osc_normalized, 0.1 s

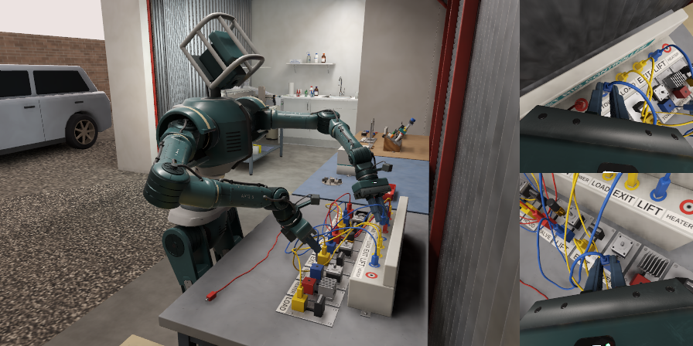R 445 -164 102, 43 45 -78, 71 -70 -1, 14. L 604 12 153, 44 -43 -79, -70 -71 0, 14. Base. Camera 695 -1114 603, -39 88 -28, 91 41 1

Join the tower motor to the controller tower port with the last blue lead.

[0.003, 0.000, -0.009, 0.000, 0.000, 0.000, 1.00, 0.003, 0.000, -0.012, 0.000, 0.000, 0.000, 1.00, 0.000, 0.000, 0.000]
